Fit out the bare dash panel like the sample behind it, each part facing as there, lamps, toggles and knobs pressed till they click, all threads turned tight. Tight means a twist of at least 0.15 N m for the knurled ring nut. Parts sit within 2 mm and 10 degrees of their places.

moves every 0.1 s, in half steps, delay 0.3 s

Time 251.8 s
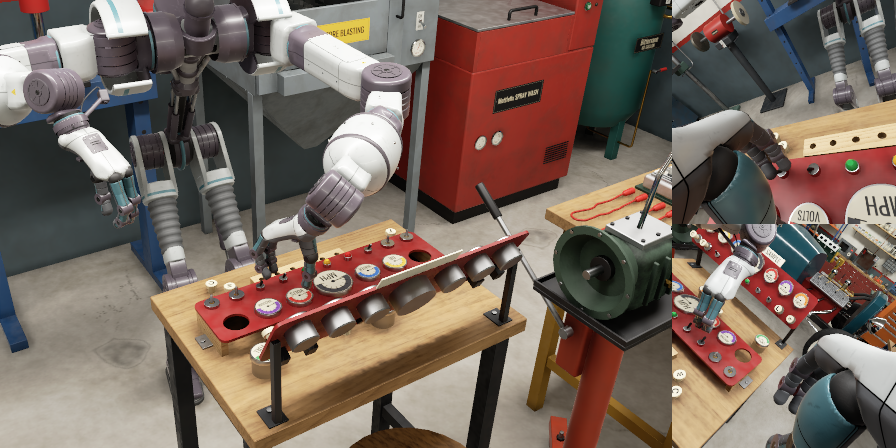C530 R397676569501600500573499432035t521530653i533586655m509586654e272638630 L477710573500600499584500446066t521485653i534399655m509398655e531645658

hold
L498498501
hold
hold
L481508507500510500500t500497500i500503500m500504500
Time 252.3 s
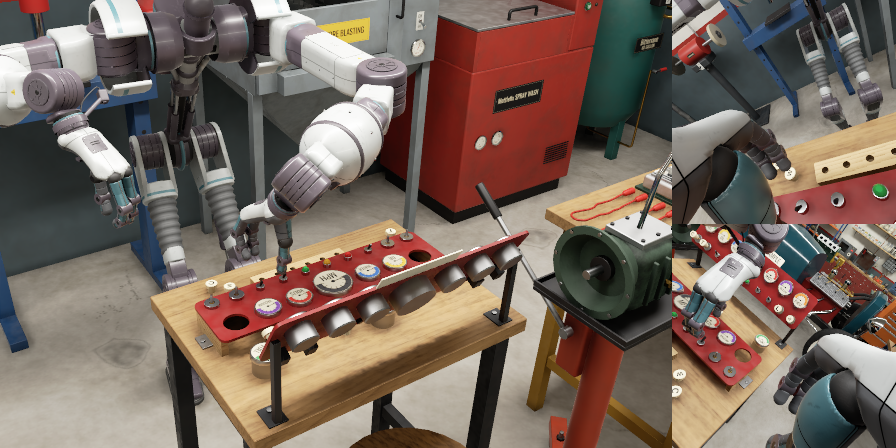C530 R397676568501600500573499432035t521530653i533586655m509586654e272638630 L469705576500600499577500436066t521485653i534399655m509398655e530643656

L459518516500518500500t500493500i500507500m500507500
L435530526502528499500t500490500i500510500m500510500
L422538531502534499500t500489500i500511500m500511500e460514475
L409544536500540500500t500490500i500506500m500505500e451516470
L410546538500540500500t500497500i500505500m500505500e449520471
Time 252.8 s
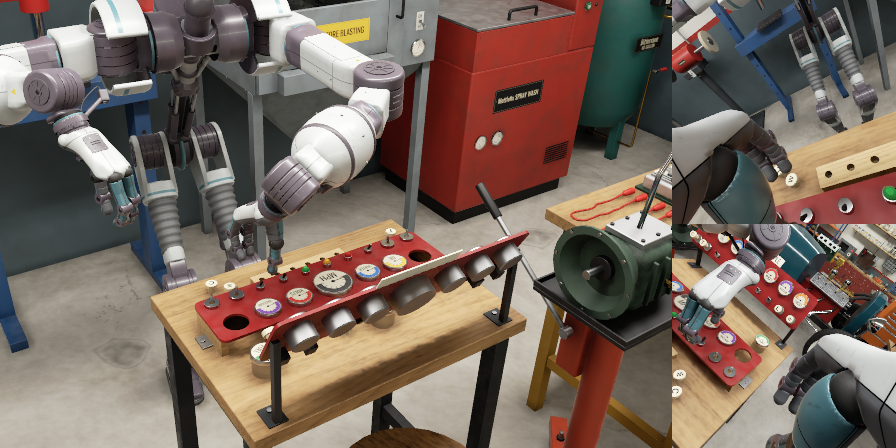C530 R397676569501600500573499432035t521530653i533586655m509586654e272638630 L462709579499600499570500428053t522479654i534405655m509405655e526645654

L417548535500538500500t500497500e448524473
L428546531500532500500t500498499i500504499m500503499e452522476
L446540522500524500500t500499500i500501500m500501500
L465534516500516500500t500499500
L485518506
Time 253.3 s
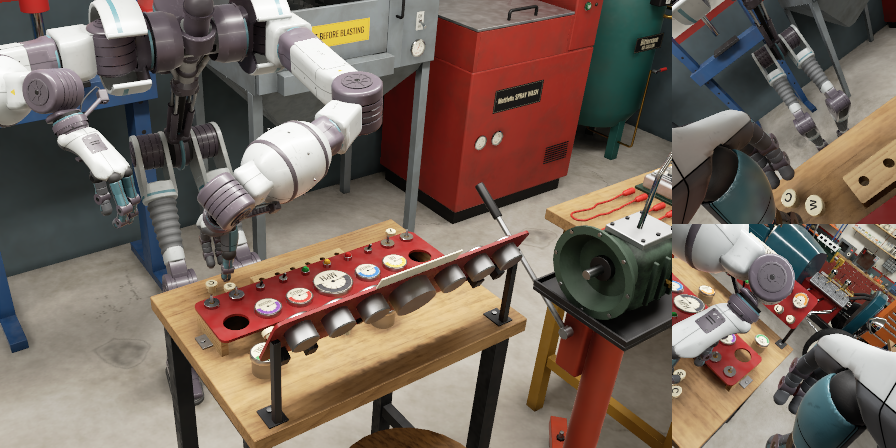C530 R397675568501600500573499432035t521530653i533586655m509586654e272638630 L442719587500600500544500410037t522471654i534414655m509413655e516649649

hold
hold
hold
hold
L504510500
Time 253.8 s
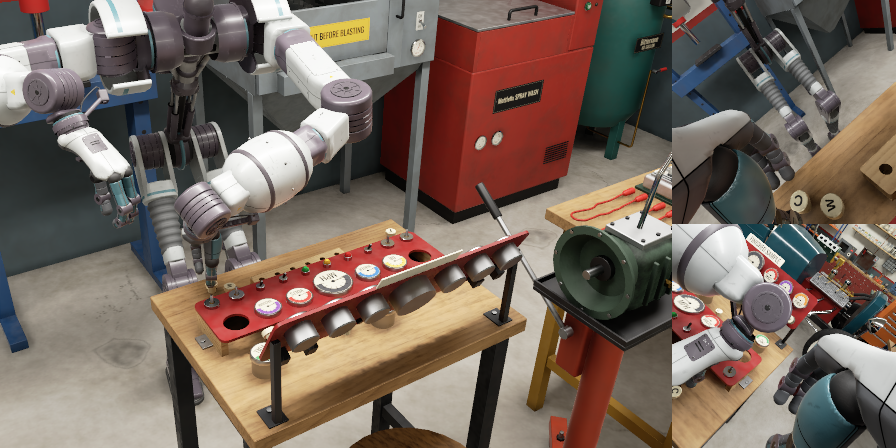C530 R397676569501600500573499432035t521530653i533586655m509586654e272638630 L436725590500600499535500406035t522470653i534414655m509414655e510653646

L509520501502500499500
L510528503
L505526502
L503522501e501506502
L502516499e500502500
hold
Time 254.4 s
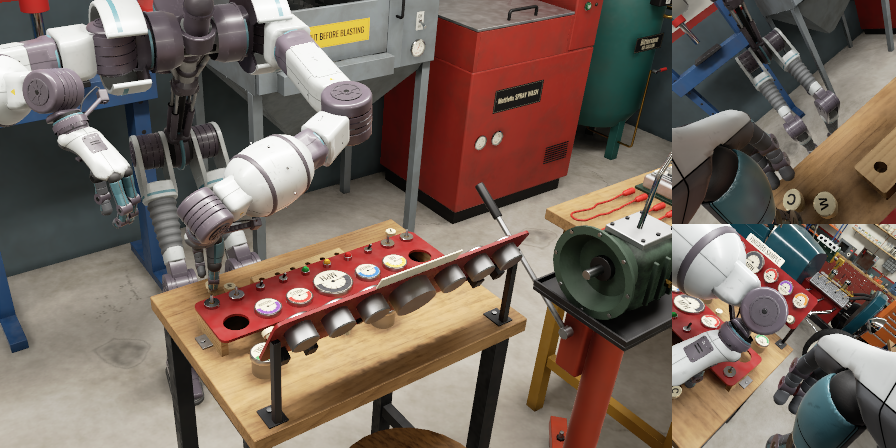C530 R397676569501600500573499432035t521530653i533586655m509586654e272638630 L437729590500600500535501406035t522470653i534414655m509414655e510656647

hold
hold
hold
Lt500498500i500504500m500502500
Lt500495500i500507500m500505500
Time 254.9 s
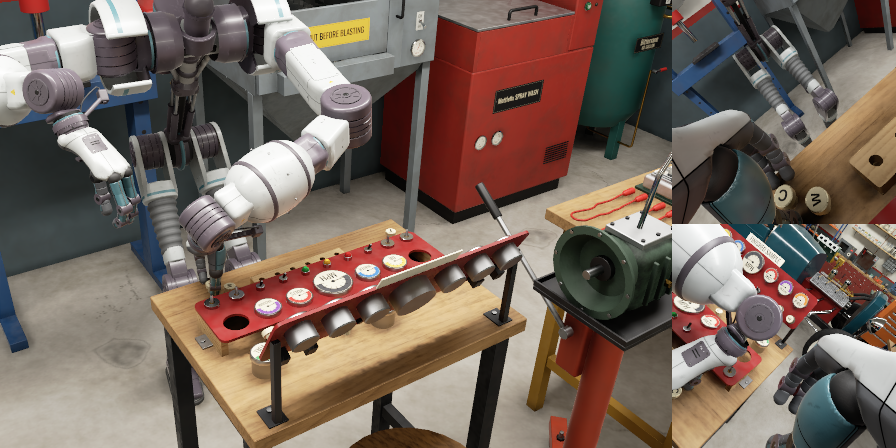C530 R397676569501600500573499432035t521530653i533586655m509586654e272638630 L438732590500600500535500406035t522470653i534414655m509414655e510656646

Li500507500m500506500
Lt500495500i500507500m500506500
Lt499496500i500507500m500506500
Lt499496500i500507500m500506500
Lt500501500i500502499m500506500
Lt501496499i499504499m499501499
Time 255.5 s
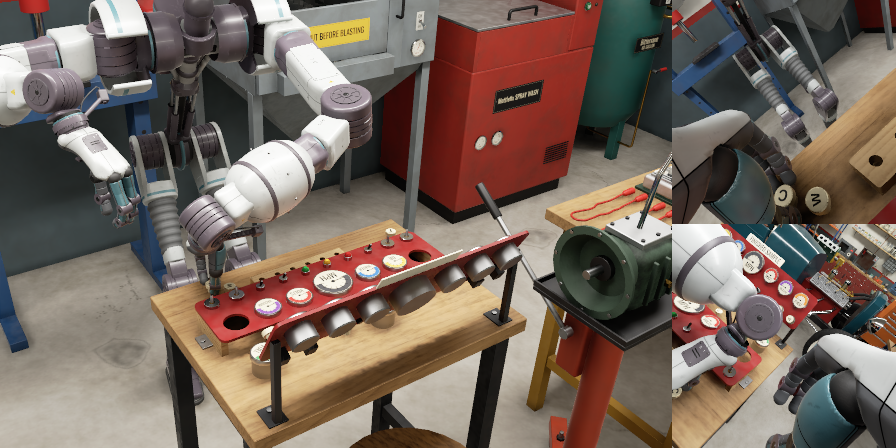C530 R397676569501600500573499432035t521530653i533586655m509586654e272638630 L438732590500600500535500406021t522464653i534423655m509421655e510656646

Lt501489497i499505498m499502498
Lt501486497i499506498m499503498
L500498500500498500500t501488497
L508482503i499507498m500505498
L523464508501496502500
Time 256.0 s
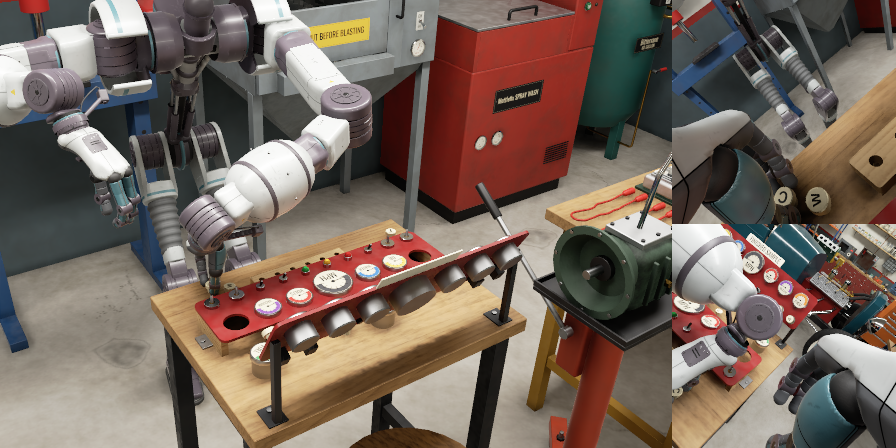C530 R397676569501600500573499432035t521530653i533586655m509586654e272638630 L438732590500600500535500406017t521463653i534426655m509424654e510656646

L552456518501490502500t501489497e559474528
L582460527500482500500t501488497e582474543
L600466535500478500500t501487497i498508498m500506498e597476558
L605472537501478502500e597482565
L605476537503478501500t502485496i498509497e590486568
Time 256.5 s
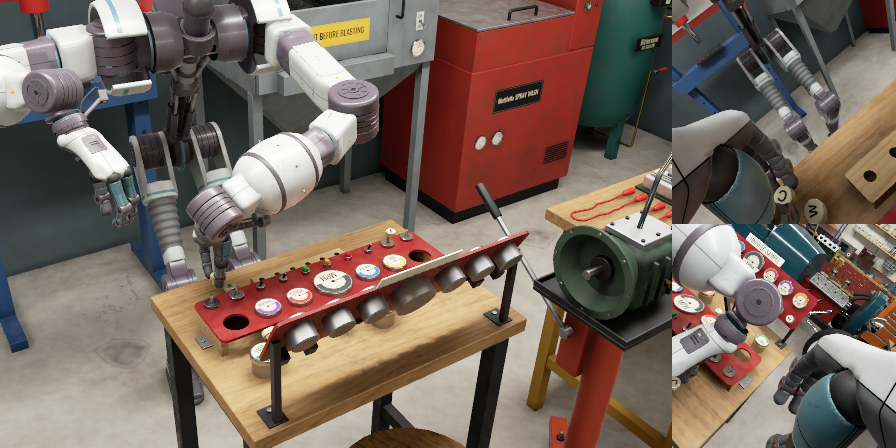C530 R397676568501600500573499432035t521530653i533586655m509586654e272638630 L445725593500600500540500409016t521462653i534427655m509424654e521652652

L605478537502478499500e585488572
L607478537502478499500e580486576
L607482537500478500500e577488579
L607482537500478500500e571488579
L607482537502478499500e564488580
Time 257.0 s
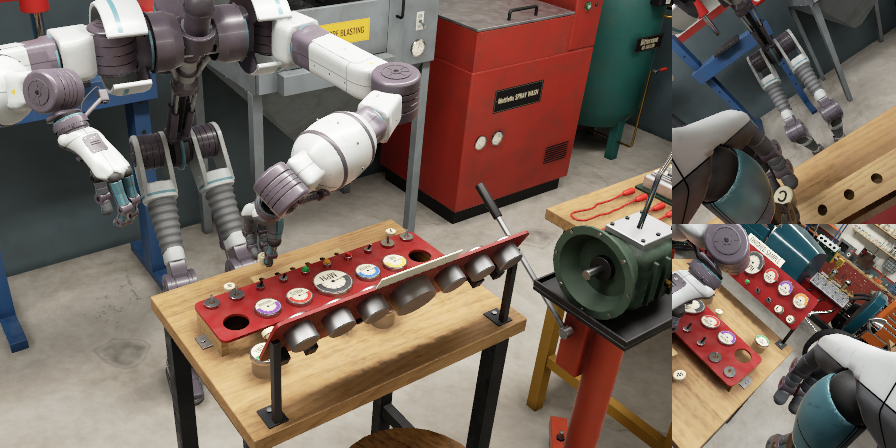C530 R397675568501600500573499432035t521530653i533586655m509586654e272638630 L469718601500600500556500417016t521462653i534427655m509424654e541648666

L607482537502478499500e558488580
L606486539502478499500e553490580
L606486539502478499500e547490580
L607486537502478499500e543492580
L609484536500478500500e538490579
